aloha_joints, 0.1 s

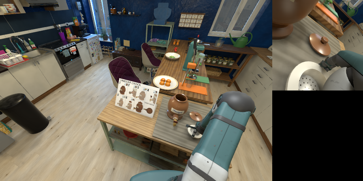R joints 39 49 117 -23 0, 469 -315 899, 0 0 -100, 77 -63 0, 96, tips 15 -16 121, 21 109 123, 4 107 125. Torso joints 764. Base. Camera 24 173 1724, 76 0 -65, 0 -100 0
[0.685, 0.855, 2.043, -0.404, 0.001, 1.00, 0.015, -0.016, 0.121, 0.021, 0.109, 0.123, 0.004, 0.107, 0.125, 0.764, 0.000, 0.000, 0.000]

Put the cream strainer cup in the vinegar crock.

[0.686, 0.844, 2.047, -0.392, 0.000, 0.97, 0.015, 0.000, 0.125, 0.020, 0.097, 0.126, 0.004, 0.100, 0.126, 0.764, 0.000, 0.000, 0.000]
